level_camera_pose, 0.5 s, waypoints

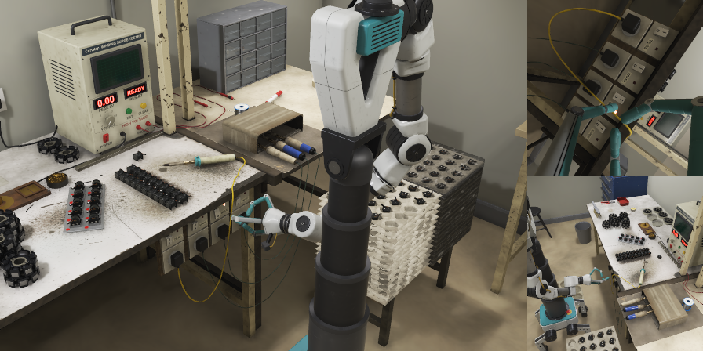R -93 1081 1580, -77 29 58, -24 -96 16, 8, tips 0 0 200, 14 8 146, -14 8 146. Base. Camera 1785, 0 51 86, 100 0 0
R477770645423529558476404516008t500500500i500500500m500500500 B500500500

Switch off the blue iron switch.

R474771643428526564481403517009
